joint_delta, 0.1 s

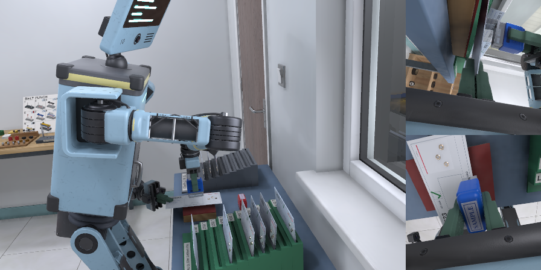R joints 96 9 -106 120 72 -79 -68, 266 15 121, 2 2 -100, 4 -100 -2, 26. L joints -32 27 -28 113 -16 29 -80, 165 76 44, 70 -71 -1, 1 -1 100, 0. Torso joints 488. Base. Camera 260 -1280 681, 4 96 -27, 99 -6 -8

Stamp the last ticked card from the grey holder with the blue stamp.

R469442493441490500525474 L511492498473500516500500
